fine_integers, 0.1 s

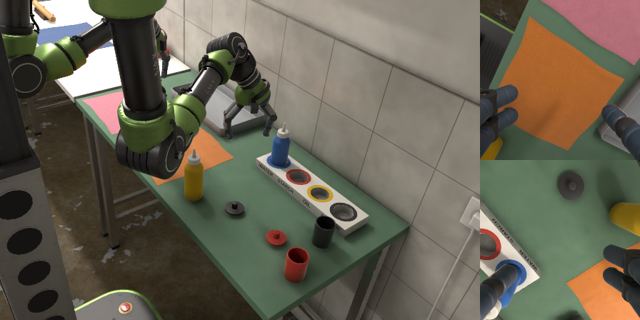R 469 -63 209, 0 1 -100, -87 50 1, 79, tips 0 -49 145, 12 48 147, -12 48 147. L 393 300 222, 0 0 -100, 91 42 0, 77, tips 0 48 146, 12 -47 147, -12 -47 147. Base. Camera -190 -802 845, 53 61 -59, 79 -61 8
46947,-6262,20925,-15679,27177,131,7945,0,-4897,14533,1151,4756,14663,-1151,4759,14676,39283,30049,22162,-16890,-26487,59,7745,0,4797,14577,1151,-4658,14687,-1151,-4658,14687,0,0,0

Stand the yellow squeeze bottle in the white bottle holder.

39149,-4403,21276,-15696,27203,2,7998,0,-4956,14524,1152,4838,14653,-1152,4756,14668,39286,30027,22172,-16891,-26490,46,7794,0,4825,14576,1152,-4695,14687,-1151,-4695,14687,-3,-21,0
